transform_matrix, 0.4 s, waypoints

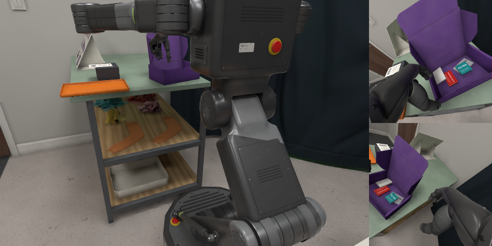R 585 -188 1074, -7 12 -99, 85 53 0, 68, tips 15 6 124, 24 88 125, 6 90 125, -10 40 66, -21 39 59. L 454 113 951, 5 -19 -98, -97 -26 0, 67, tips 15 -6 125, 24 -87 125, 6 -87 125, -10 -40 66, -21 -39 59. Base. Camera -611 444 1148, 83 -35 -44, -38 -93 2
right matrix: -0.523 0.849 -0.071 0.585 0.841 0.528 0.120 -0.188 0.139 0.003 -0.990 1.074; gripper: 0.068; thumb: 0.015 0.006 0.124; index: 0.024 0.088 0.125; middle: 0.006 0.090 0.125; ring: -0.010 0.040 0.066; little: -0.021 0.039 0.059
left matrix: 0.256 -0.965 0.052 0.454 -0.947 -0.261 -0.188 0.113 0.195 -0.002 -0.981 0.951; gripper: 0.067; thumb: 0.015 -0.006 0.125; index: 0.024 -0.087 0.125; middle: 0.006 -0.087 0.125; ring: -0.010 -0.040 0.066; little: -0.021 -0.039 0.059
base: 0.000 0.000 0.000

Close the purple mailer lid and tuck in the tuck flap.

right matrix: -0.376 0.926 -0.008 0.627 0.925 0.376 0.053 -0.110 0.052 0.012 -0.999 1.141; gripper: 0.037; thumb: 0.015 0.021 0.124; index: 0.024 0.073 0.125; middle: 0.006 0.074 0.125; ring: -0.010 0.040 0.065
left matrix: 0.244 -0.965 0.092 0.505 -0.898 -0.261 -0.356 0.167 0.367 0.004 -0.930 0.939; index: 0.024 -0.088 0.125; middle: 0.006 -0.088 0.125; little: -0.021 -0.039 0.058
